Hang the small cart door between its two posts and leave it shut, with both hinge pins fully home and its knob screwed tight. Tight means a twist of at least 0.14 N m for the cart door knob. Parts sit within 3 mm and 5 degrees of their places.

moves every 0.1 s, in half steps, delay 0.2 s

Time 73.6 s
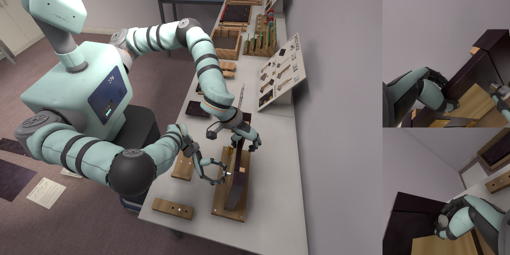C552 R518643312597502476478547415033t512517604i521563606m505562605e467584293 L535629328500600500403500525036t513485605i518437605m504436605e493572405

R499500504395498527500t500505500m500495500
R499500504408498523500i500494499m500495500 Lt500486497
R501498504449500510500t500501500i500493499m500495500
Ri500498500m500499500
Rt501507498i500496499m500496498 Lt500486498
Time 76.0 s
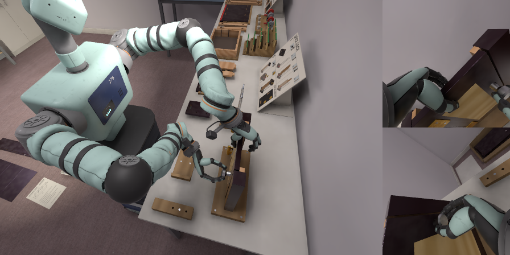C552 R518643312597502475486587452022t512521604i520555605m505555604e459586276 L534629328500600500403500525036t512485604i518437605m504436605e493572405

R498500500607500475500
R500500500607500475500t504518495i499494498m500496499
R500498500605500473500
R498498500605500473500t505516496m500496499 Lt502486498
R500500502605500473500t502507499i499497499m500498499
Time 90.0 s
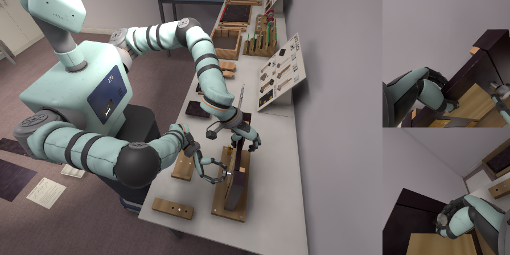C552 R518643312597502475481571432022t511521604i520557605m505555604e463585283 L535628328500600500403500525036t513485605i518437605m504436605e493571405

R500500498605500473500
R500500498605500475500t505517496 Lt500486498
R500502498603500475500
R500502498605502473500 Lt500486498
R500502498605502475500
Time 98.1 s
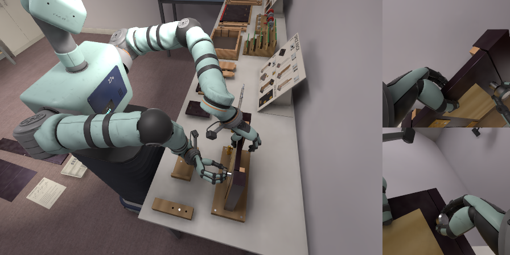C552 R518643312597502476477470407021t513523604i521556605m505556605e472586317 L534628328500600500403500525036t513485605i518437605m504436605e493572405

R500498500506500499500
R500498500514500498500
R498500500523500494500
R500500500525500494500
R500498500521500495500 Lt500486497
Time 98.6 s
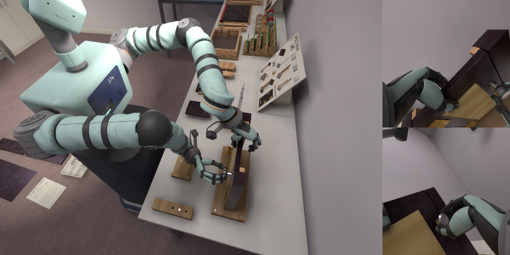C552 R518643312597502476476482405021t513523604i521556605m505556605e472585314 L534628328500600500403500525036t513485605i518437605m504436605e493572405

R498498500521500495500e498502472
R500500500522500496500
R500500500521500495500
R498498500523502494500
R500498500539502492500
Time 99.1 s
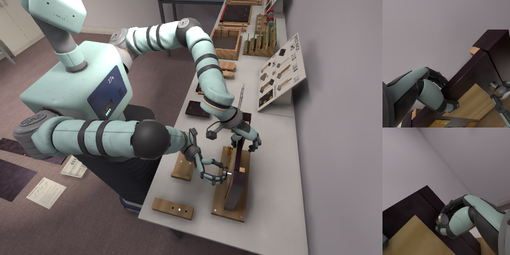C552 R518643312597502476476503403021t513523604i521556605m505556605e471585307 L534628328500600500403500525036t513485605i518437605m504436605e493572405

R500500500557500487500
R498500500564500484500
R500500500564502484500
R500500500564502484500
R498500500564500484500t501525490m500489495
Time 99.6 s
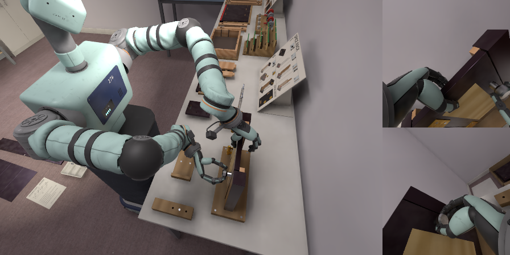C552 R518643312597502475478553418021t514522604i521556605m505555605e467584293 L534628327500600500403500525036t512485605i518437605m504436605e493572405

R500500500565500486500
R500500500566500485500
R498500500566500483500
R498500500565502486500
R498500500565502486500
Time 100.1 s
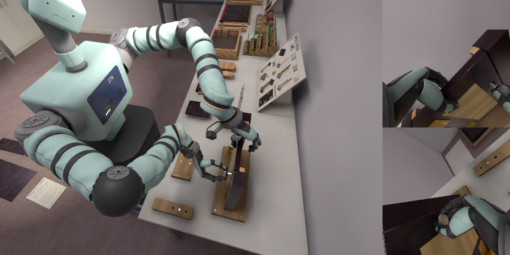C552 R518643312597501476490593466021t513522604i521555605m505555605e458585275 L534629327500600500403500525036t512485604i518437605m504436605e493572405

R498500500566500483500
R498500500566500483500
R498500502564500484500
R498500502565500486500 Lt502486497
R498500502566500485500 Lt502485498
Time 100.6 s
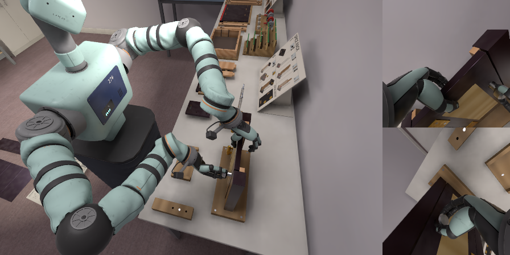C552 R518643312597501475506596527021t512522604i521555605m505556605e445591260 L534629327500600500403500525037t512485604i518437605m504436605e493572405

R498500502566500483500
R498500502564500484500
R498500502564500484500
R499500504566500483500
R499500504566500483500 Lt503485497
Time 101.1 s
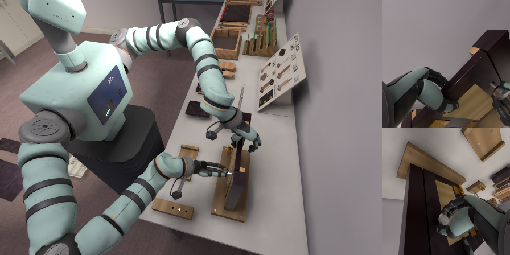C552 R518643312597502475518560578021t512522604i521555605m505556605e430605251 L534628327500600500403500525037t512486605i518437605m504436605e493572405

R499500504562500484500
R498500502541502489500
hold
Rt504525491i497486495
hold
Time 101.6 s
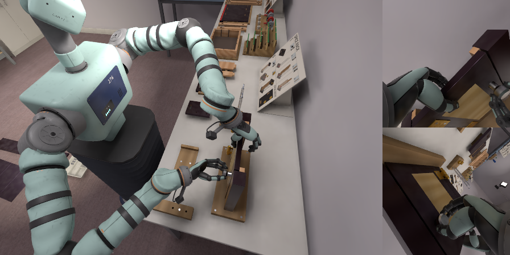C552 R518643312597502475524520595021t511523604i521555605m505556605e419623251 L535628328500600500403500525037t513486605i518437605m504436605e493572405

Rt504520493i497489496m500490496
Rt501508498i499496499m500496499
Rt500499500i501500500m500501500
Rt500499500i501501500m500501500
Rt500499500i500502500m500502500
Rt500498500i500502500m500502500
Rt500496500i499505500m500505500
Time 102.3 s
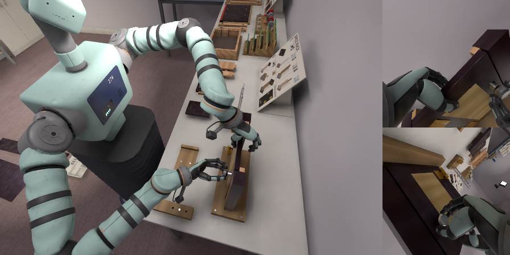C552 R518643312597502475524520595026t511520604i521558605m505559605e419624251 L534628328500600500403500525036t513485605i518437605m504436605e493572405

Rt501496500
Ri499503500m500502500
hold
R500498502496500501500t501500500
R501498504461498508500
R503498504420498519500
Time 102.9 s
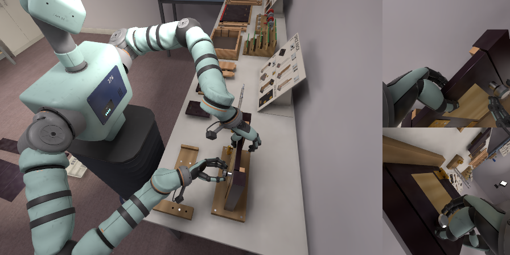C552 R518643312597502475524521595034t512516604i520562605m505562605e419623251 L534629327500600500403500525036t513485605i518437605m504436605e493572405

R502498500401498526500
R500498500395500529500
R500498500395500529500
R500498502397498529500
R500498502397500527500
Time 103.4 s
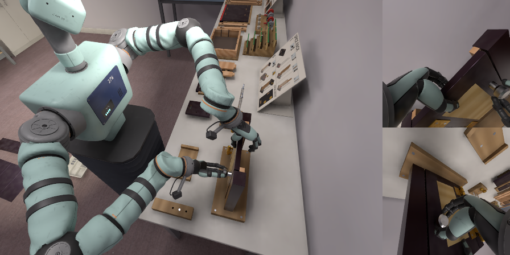C552 R518643312597501476512586550033t512517604i520562605m505562605e441594257 L534629328500600500403500525037t513485605i518437605m504436605e493572405

R501498504395500527500e583458590
R501496504395500527500
R501496504397500527500t500501500i500497500m500498500
R501498506397500527500t500504500i500494500m500495500
R501500506403500524500
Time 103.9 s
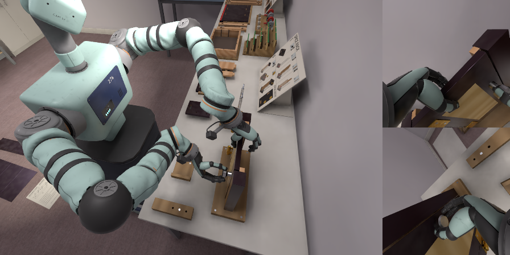C552 R518643311597501476488589455033t512517604i520562605m505562605e461584280 L535629328500600500403500525037t513485605i518437605m504436605e493572405

R501500504437500514500t500504500i500494500m500495500
R501500504477500506500t500499500i500494500m500495500
Ri500499500m500498500
R500498500t501508498i499495498m500496498
Rt502519495i498490496m500492496
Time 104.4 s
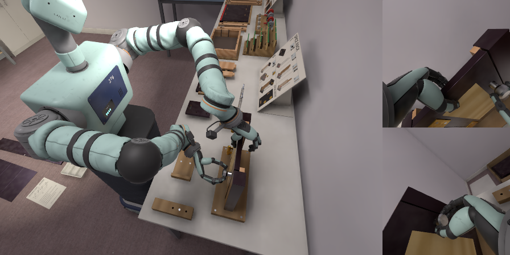C552 R518643312597502476478546414025t513519604i521556606m505556606e468584294 L535628328500600500403500525037t513486605i518437605m504436605e493572405

R501498504504500499500t502527491i498486495m500488495
R500498502510502496500t502525492
R498498502512502496500i498486495 Lt502484497
R498498500512500498500
R500498500518500497500m499488495
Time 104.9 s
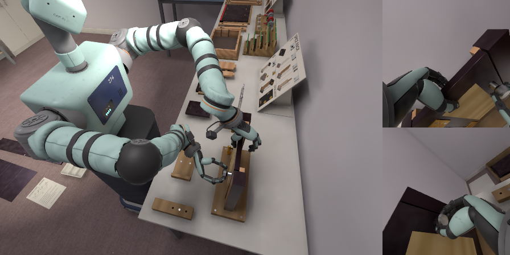C552 R518643312597501475478551417021t513522604i521555605m505555605e467584293 L535628328500600500403500525037t513485605i518437605m504436605e493572405

R500500502527500494500i497487496
R498500502541500489500
R498500500553500487500
R500500502547500488500t506524492
R500500502531500493500
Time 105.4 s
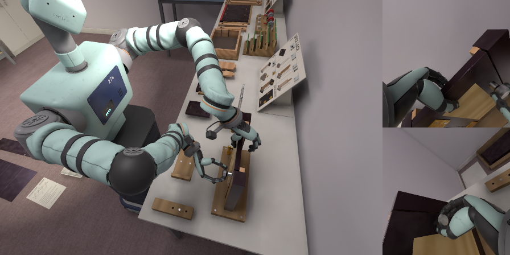C552 R518643312597502476483576438020t509522604i521554605m505555605e463584284 L534629328500600500403500525036t513485605i518437605m504436605e493572405

R500500502523500494500
R500500502521500495500t509524491
R498500502522500496500
R498500502524500496500
R500498502496500501500t511525491 L500498502t502485498
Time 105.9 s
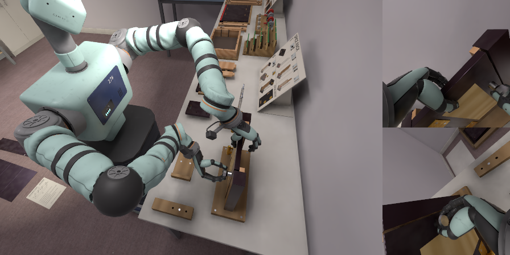C552 R518643312597501476488589456020t508522604i521553605m505555605e459585277 L534629328500600500403500525036t512485605i518437605m504436605e493572405

hold
R500498502 Lt503486498
hold
hold
R500498500512500496500t511525491i497487495 L504498499t502487497
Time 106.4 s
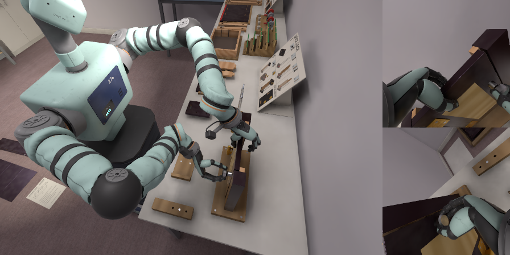C552 R518643312597502476488589456020t509522604i521554605m505555605e460585278 L534629328500600500403500525035t513484605i518437605m504436605e493572405

R500498502523500494500 Lt502488498
R500498502517500495500
Lt502488498
hold
Rt512525491i496487495 Lt503488498
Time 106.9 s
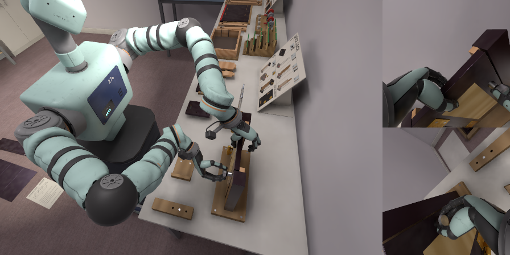C552 R518643312597501476490593466020t509522604i522553605m505555605e458585275 L534629328500600500403500525035t512484605i518437605m504436605e493572405

Lt503489498
Rt510519494i497490497m500491497
Rt504507499i499496499m500497499
Rt500499500i501500500m500501500
Rt500499500i501501500m500501500 Lt502489498
Rt500498500i500502500m500502500
Rt500498500i500502500m500502500 Lt502490498
R500498500t501495500i500507500m500505500
Rt502490500i499513499m500510500
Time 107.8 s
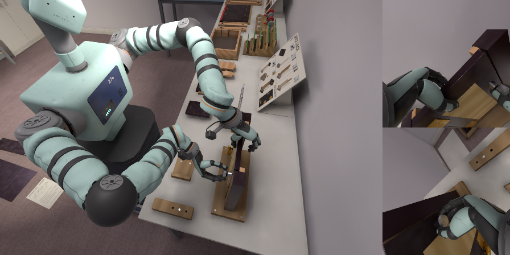C552 R518643312597501476490594466025t509520604i522556605m505558605e458585275 L534629328500600500403500525036t513485605i518437605m504436605e493572405

Rt503492501i498511500
hold
Rt502498500i499502500
hold
hold
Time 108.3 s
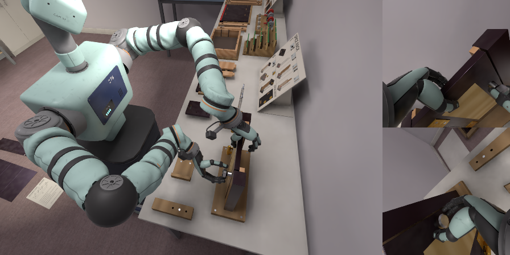C552 R518643312597501476490594466045t512510605i520569605m505568605e458585275 L534629328500600500403500525036t513485604i518437605m504436605e493572405

hold
hold
R498498502
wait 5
R498498498
Lt502490499
hold
hold
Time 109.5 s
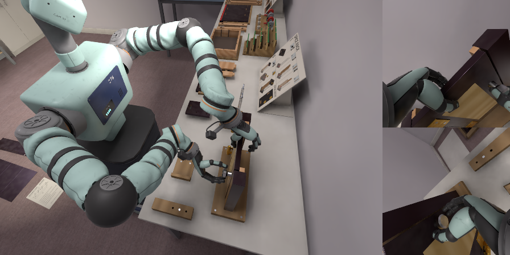C552 R518643312597501476490594466046t512510604i520569605m505568605e458585274 L534629328500600500403500525036t513485604i518437605m504436605e493572405

R490496504 L496496503
R479496505 L490492504
R469498509 L486480504
R463502510 L486464504t502494499
R463514510 L489444506
R465526510 L491434506t500499499
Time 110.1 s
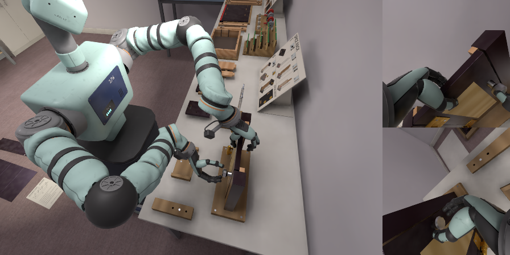C552 R513643313597501476490594466046t512510604i520569605m505568605e458585274 L533626328500600500403500525030t514479604i518437605m504436605e493568407

R469536509 L492432513t499504500
R475540510 L490432524t498507501
R479536507 L485436535t498507501
R483526507 L483444545
R489512506 L483452543
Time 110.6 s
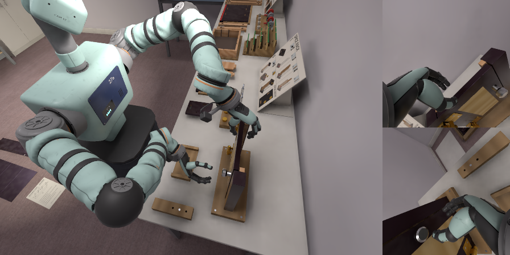C552 R505652315597501476491594466046t512510604i520569605m505568605e459593276 L530609332500600500403500525032t514481604i518437605m504436605e490558412

L485462535
L491478520t500501500
hold
hold
L498498500
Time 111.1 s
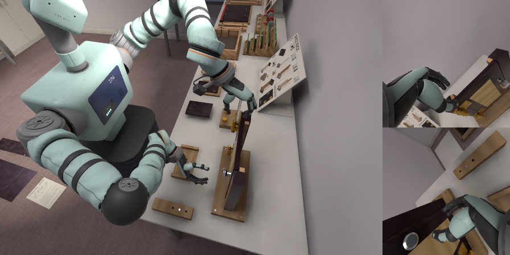C552 R504655316597501476490594466046t512510604i520569605m505568605e460595277 L527600340500600500403500525036t513484604i518437605m504436605e488553419

hold
hold
R496496503
hold
hold
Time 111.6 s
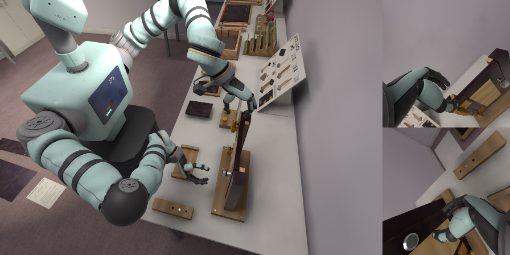C552 R504655315597501476490594466046t512510604i520569605m505568605e460594277 L527600340500600500403500525036t513485604i518437605m504436605e488552419

hold
hold
R496496503
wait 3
R498498500
hold
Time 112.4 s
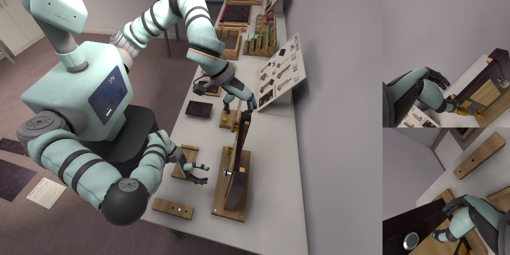C552 R503655316597501476490594466046t512510604i520569605m505568605e460594277 L527600340500600500403500525036t513485604i518437605m504436605e488552419

hold
hold
hold
hold
hold
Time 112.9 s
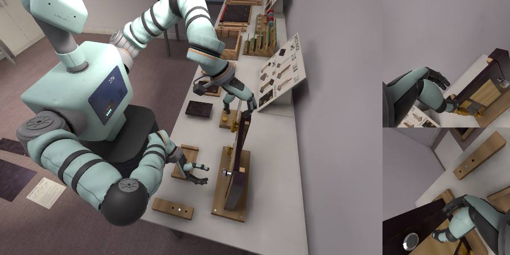C552 R503655315597501476490594466046t512510604i520569605m505568605e460594277 L527600340500600500403500525036t513485604i518437605m504436605e488552419

done
